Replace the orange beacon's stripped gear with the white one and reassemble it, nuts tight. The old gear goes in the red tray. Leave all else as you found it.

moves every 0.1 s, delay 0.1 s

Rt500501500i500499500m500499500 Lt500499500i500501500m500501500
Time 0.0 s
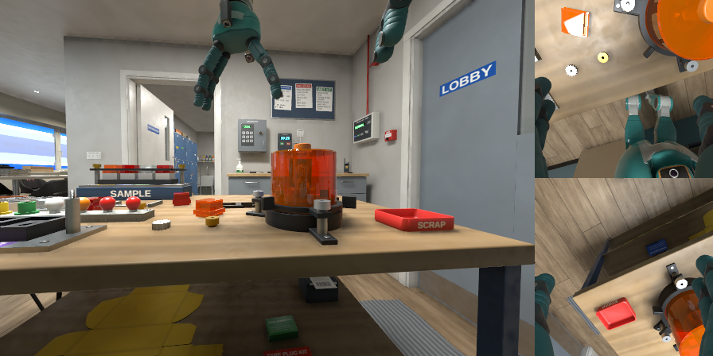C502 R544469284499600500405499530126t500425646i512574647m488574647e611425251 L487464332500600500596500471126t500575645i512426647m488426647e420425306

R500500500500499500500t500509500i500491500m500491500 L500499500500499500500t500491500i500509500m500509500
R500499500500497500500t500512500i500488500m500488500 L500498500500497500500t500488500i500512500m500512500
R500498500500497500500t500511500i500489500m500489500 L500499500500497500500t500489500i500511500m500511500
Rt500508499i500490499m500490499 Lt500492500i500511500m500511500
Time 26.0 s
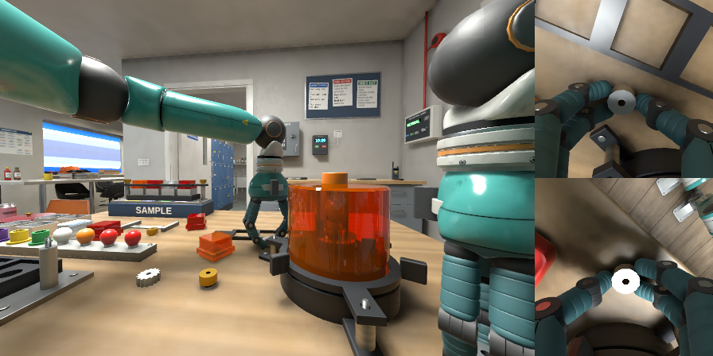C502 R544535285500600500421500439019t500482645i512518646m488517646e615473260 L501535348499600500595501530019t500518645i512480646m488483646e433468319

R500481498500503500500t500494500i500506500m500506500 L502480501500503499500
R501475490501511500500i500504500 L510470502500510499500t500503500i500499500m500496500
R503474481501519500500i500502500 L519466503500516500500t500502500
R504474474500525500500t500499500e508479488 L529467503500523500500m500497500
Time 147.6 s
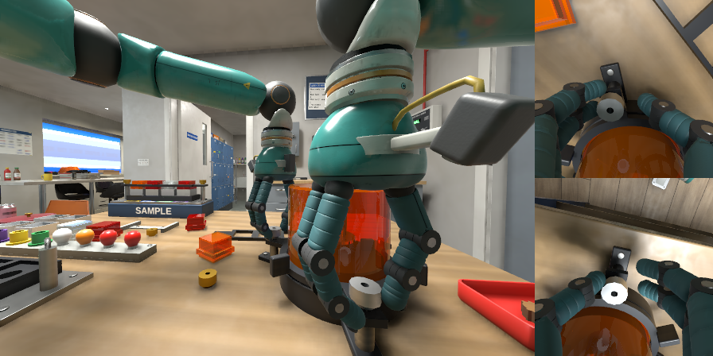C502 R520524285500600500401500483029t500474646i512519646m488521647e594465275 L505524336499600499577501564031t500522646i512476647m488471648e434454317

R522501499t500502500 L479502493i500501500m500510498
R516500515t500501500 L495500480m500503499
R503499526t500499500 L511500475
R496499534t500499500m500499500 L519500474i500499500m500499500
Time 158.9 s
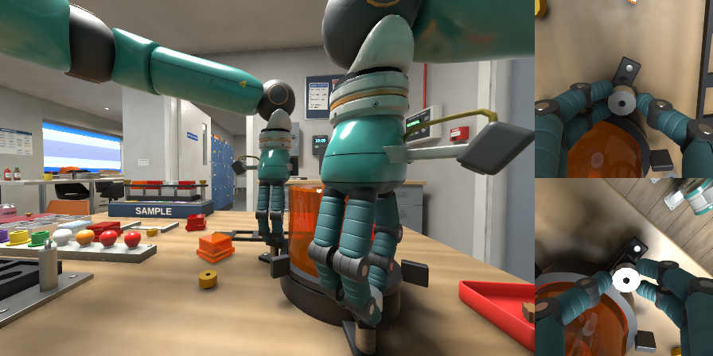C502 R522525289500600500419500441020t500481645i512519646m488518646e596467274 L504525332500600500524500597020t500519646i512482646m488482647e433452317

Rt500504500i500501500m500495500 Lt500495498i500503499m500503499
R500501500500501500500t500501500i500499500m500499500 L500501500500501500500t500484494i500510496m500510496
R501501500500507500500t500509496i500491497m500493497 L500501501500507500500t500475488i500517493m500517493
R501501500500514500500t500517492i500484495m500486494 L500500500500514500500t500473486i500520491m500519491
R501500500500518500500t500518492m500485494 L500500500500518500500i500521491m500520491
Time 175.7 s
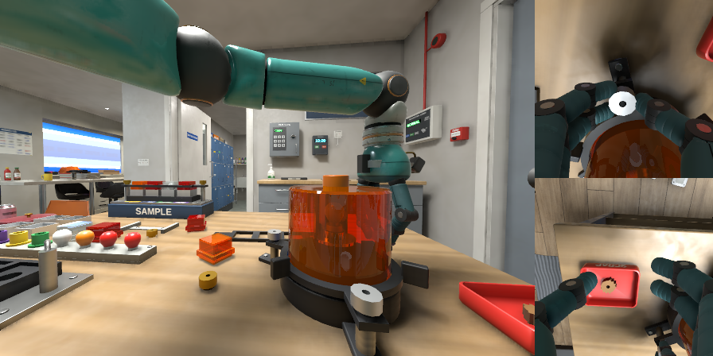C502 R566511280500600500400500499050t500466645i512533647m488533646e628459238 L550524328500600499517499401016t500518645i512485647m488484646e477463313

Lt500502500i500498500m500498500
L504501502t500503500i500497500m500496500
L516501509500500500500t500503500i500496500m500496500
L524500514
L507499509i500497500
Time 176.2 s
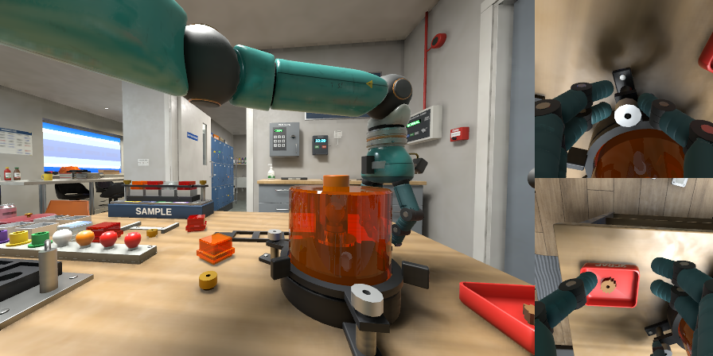C502 R566511280500600500400500499050t500466645i512533647m488533646e628459238 L554525330500600499517499401024t500522646i512482647m488481647e480464311

L482500501i500498500m500499500
L467500498
L467500494
L479501488t500494499
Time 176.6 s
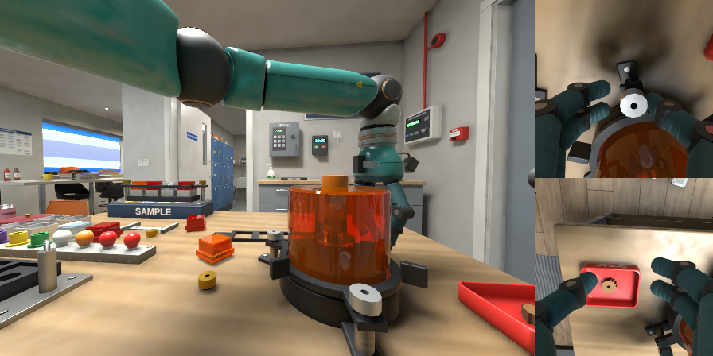C502 R566511280500600500400500499050t500466645i512533647m488533646e628459238 L549524330501600499517499401031t500528647i512480647m488479647e477464313

L498501479t500494499
L516500484t500498499
L527499496
L534500502t500501500
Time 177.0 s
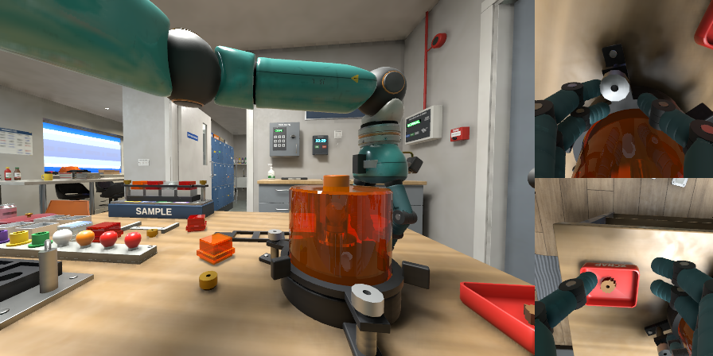C502 R566511280500600500400500499050t500466645i512533647m488533646e628459238 L546524325500600500517500402028t500521645i512474648m488479647e473463314

L533500505i500508498
L522500513i500503499
L503500521i500501500m500505499
L484500516i500499500
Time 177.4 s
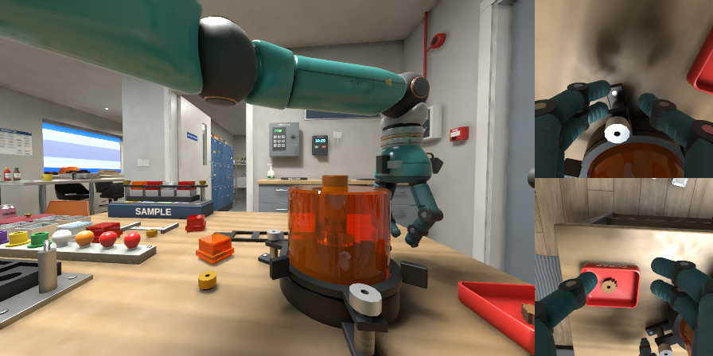C502 R566511280500600500400500499050t500466645i512533647m488533646e628459238 L558525328500600499517499401026t500522645i512480646m488478647e486465308

L472500503m500501500
L467500496
L468500493
L479500488t500494499e478494509
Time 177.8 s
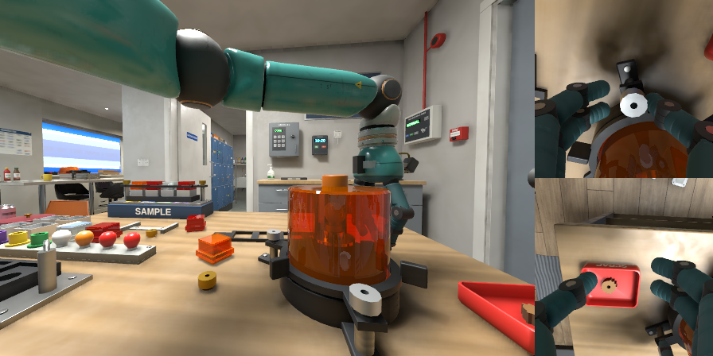C502 R566511280500600500400500499050t500466645i512533647m488533646e628459238 L547524330500600499517499401031t500528647i512479646m488480647e476464313

L497500480t500494499e495493501
L516500485t500498499
L528499496
L535501501t500501500i500505499
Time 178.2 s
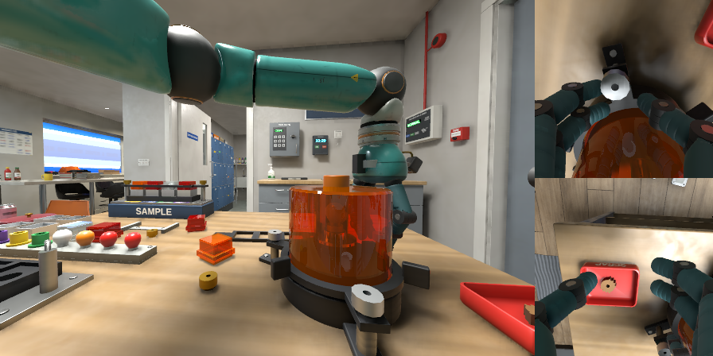C502 R566511280500600500400500499050t500466645i512533647m488533646e628459238 L548524325500600500517500402028t500521645i512473647m488480647e473462314

L533500505i500508499
L522500513i500503500
L504500522
L484500516i500499500
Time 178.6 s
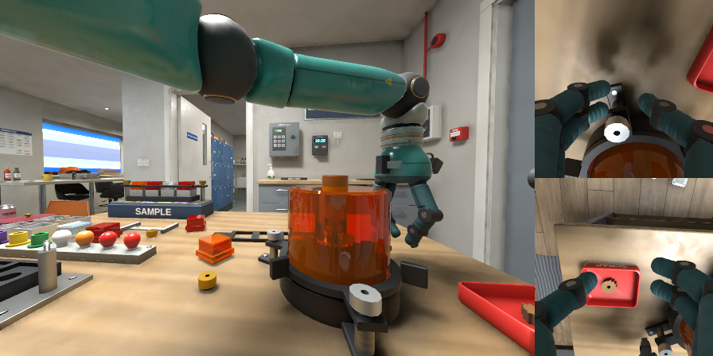C502 R566511280500600500400500499050t500466645i512533647m488533646e628459238 L558525329500600499517499401026t500522645i512480647m488479647e486464308

L472500503
L467500496
L468501494
L478501488t500494499
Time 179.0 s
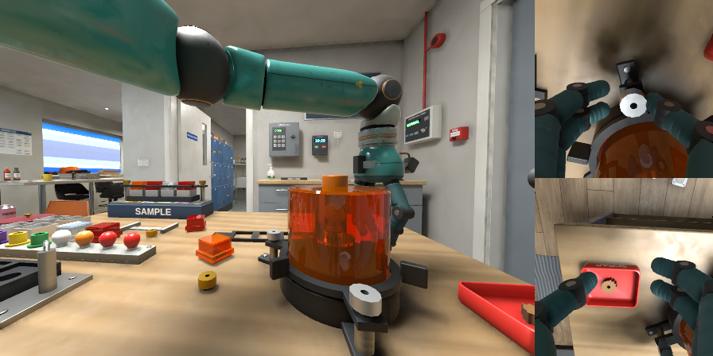C502 R566511280500600500400500499050t500466645i512533647m488533646e628459238 L547525330500600499517499401031t500527646i512479647m488479647e476463313

L497500479t500494499
L516500484t500498500
L528500496
L535500502t500501500i500505499
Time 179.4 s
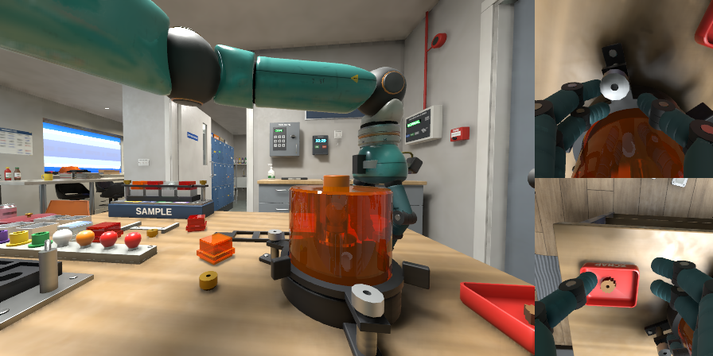C502 R566511280500600500400500499050t500466645i512533647m488533646e628459238 L546525325500600500517500402028t500521645i512474647m488479647e473463314

L533500505i500508499
L521500513i500503500
L503500522i500501500m500505499
L485500516m500501500
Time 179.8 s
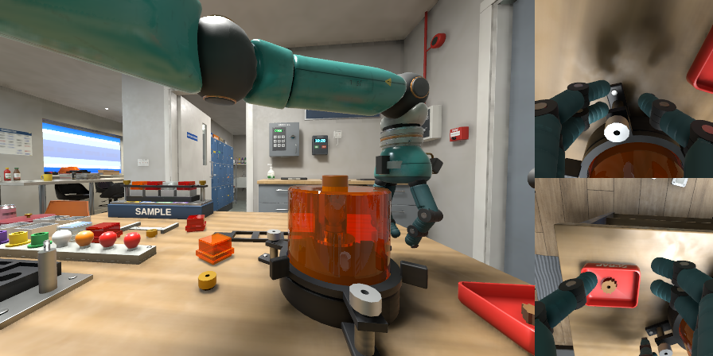C502 R566511280500600500400500499050t500466645i512533647m488533646e628459238 L558525328500600499517499401026t500522646i512480647m488478647e486465308

L473501503
L468500496501502500500
L469500495500505501500
L488501495500506501500t500494499
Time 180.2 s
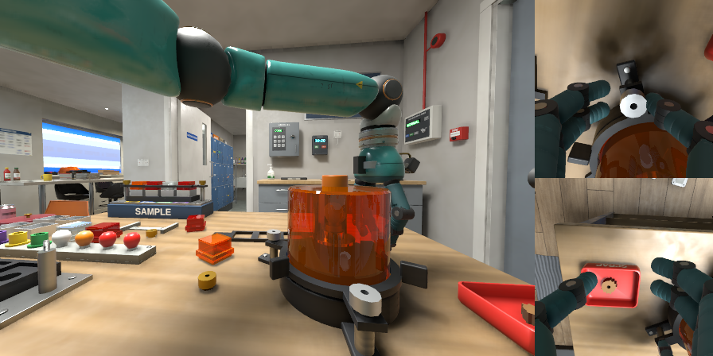C502 R566511280500600500400500499050t500466645i512533647m488533646e628459238 L548525330500600500515500401031t500528647i512480647m488479647e477464313

L511501493500505500500t500494499
L516500493500504500500t500498500
L508499497
hold
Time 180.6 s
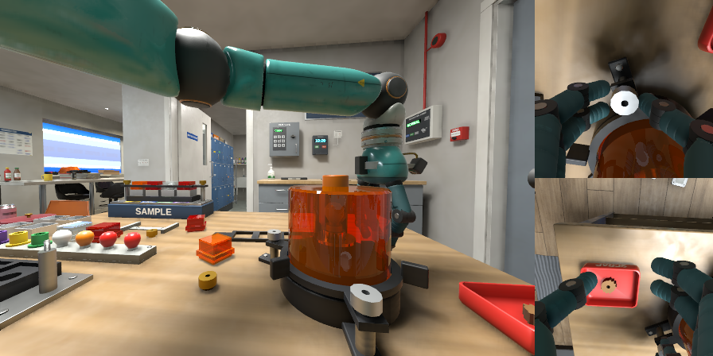C502 R566511280500600500400500499050t500466645i512533647m488533646e628459238 L549525328500600500508500400025t500522646i512480647m488479647e476464313

hold
L515500509500497500500
L527500515500495500500
L509500509500494500500t500499499
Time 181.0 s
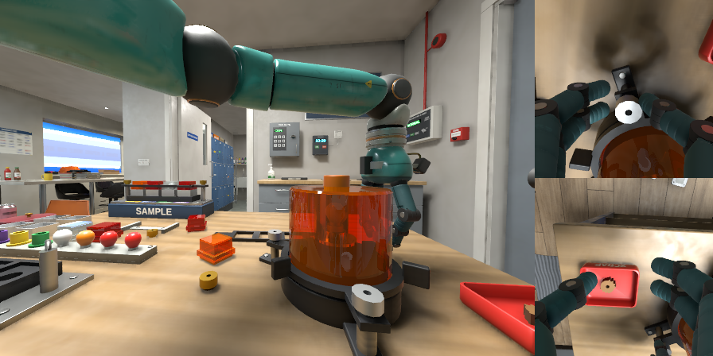C502 R566511280500600500400500499050t500466645i512533647m488533646e628459238 L554525330500600499511499401026t500522646i512480647m488479647e480464311

L482500501500495500500
L467500498500496500500
L467500495
L478501488
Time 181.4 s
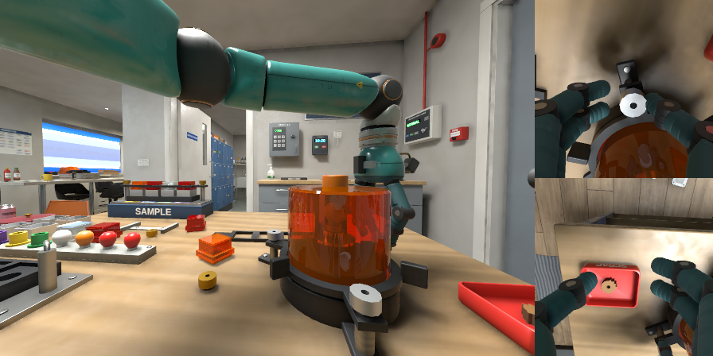C502 R566511280500600500400500499050t500466645i512533647m488533646e628459238 L548525330500600499517499402031t500527646i512480647m488479647e477464313

L496501479t500494499
L515501484t500498500
L528500496
L535500502500501500500t500501500
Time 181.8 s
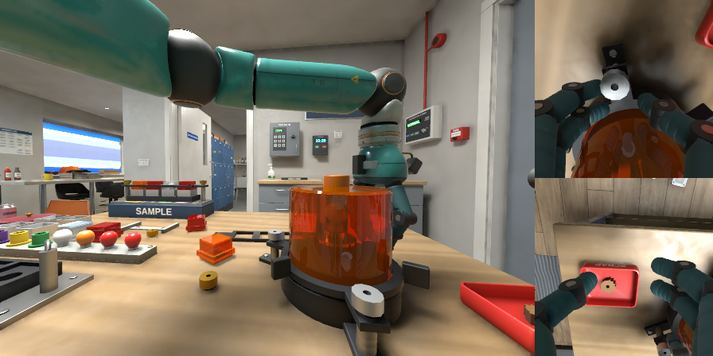C502 R566511280500600500400500499050t500466645i512533647m488533646e628459238 L546525325500600500518500402028t500521645i512474648m488479647e473463314

L533500505i500507498
L521499513m500507498
L503500522i500501500
L484500516m500501499
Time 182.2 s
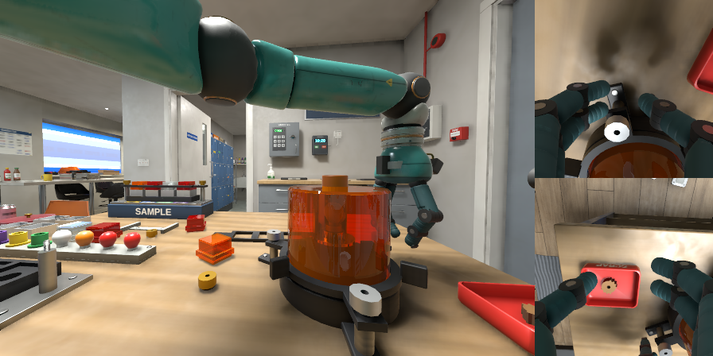C502 R566511280500600500400500499050t500466645i512533647m488533646e628459238 L558525330499600500517500401026t500522645i512480646m488479647e486465308

L473501503i500499500
L468500496
L468500493
L478500488t500494499e476493509
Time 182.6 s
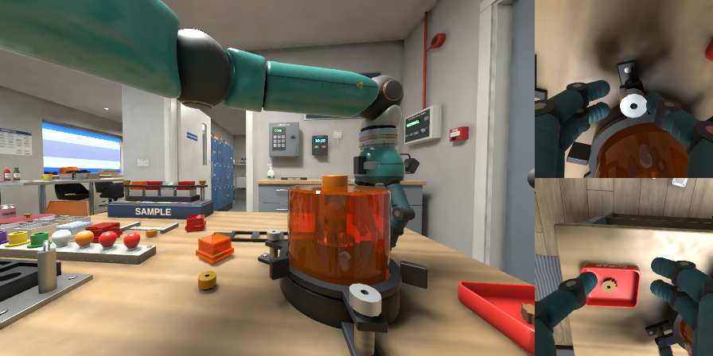C502 R566511280500600500400500499050t500466645i512533647m488533646e628459238 L547525330500600500517500401032t500528646i512479646m488479646e477464313

L496500480t500494499
L516500484t500498500
L529500496
L535500502t500501500i500505499
